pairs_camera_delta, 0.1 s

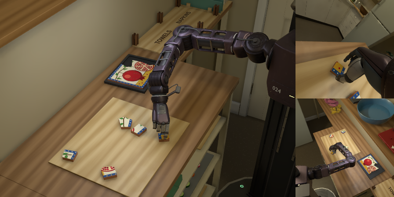R 63 127 1641, -1 80 61, 11 60 -79, 29, tips 13 11 105, 13 68 106, 6 36 62, -8 34 55, -18 33 50. Base. Camera 1138, 1 -80 -60

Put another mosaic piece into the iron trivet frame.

position x=-1 y=+0 z=+1 rotation rx=+0.0 ry=+0.1 rz=+0.1 grip=+1 thumb thumb_x=+0 thumb_y=+0 thumb_z=+0 index index_x=+0 index_y=-1 index_z=+0 middle middle_x=+0 middle_y=+0 middle_z=-1 ring ring_x=+0 ring_y=+0 ring_z=-1 little little_x=+0 little_y=+0 little_z=+0 | base forward=+0 left=+0 turn_left=+0.0
